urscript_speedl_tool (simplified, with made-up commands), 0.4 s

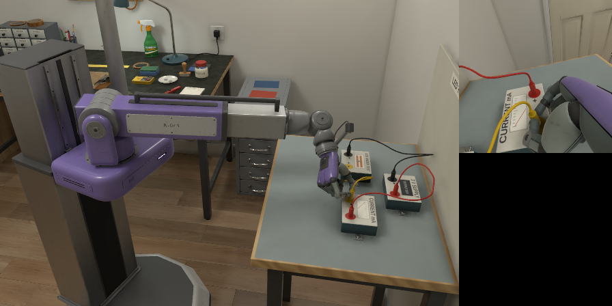R 317 749 959, 64 69 -35, -57 11 -81, 0, tips 19 36 104, 19 59 103, 7 32 70, -8 29 64, -18 30 57. Base. Camera 800, -2 53 85, 100 3 0

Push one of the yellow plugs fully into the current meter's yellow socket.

speedl(in_tool([0.004, 0.000, -0.001, 0.00, 0.00, 0.00]), a=5)
rq_move(241)
set_thumb([0.000, -0.017, 0.002])
set_index([-0.002, 0.017, 0.006])
set_middle([0.000, 0.003, 0.016])
set_ring([0.000, 0.000, 0.010])
set_little([-0.004, 0.002, 0.021])
set_base([0.000, 0.000, 0.000])
